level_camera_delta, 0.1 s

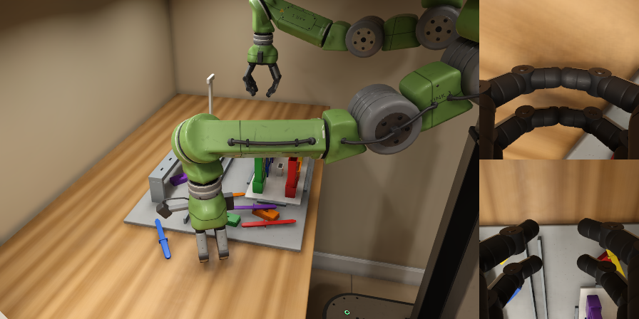R 71 410 1185, 0 100 0, 97 0 -24, 32, tips 18 -24 147, 18 24 146, -18 24 147, -18 -24 147. L -56 534 570, 5 100 0, -18 1 98, 0, tips 18 6 130, 18 -4 130, -18 -6 129, -18 6 129. Base. Camera 549, 0 49 87, 100 0 0

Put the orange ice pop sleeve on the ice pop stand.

R500500500500500500501t500500500i500500500m500500500r500500500 L496454514497481496500t500491495i500513492m500510494r500490494 B500500500
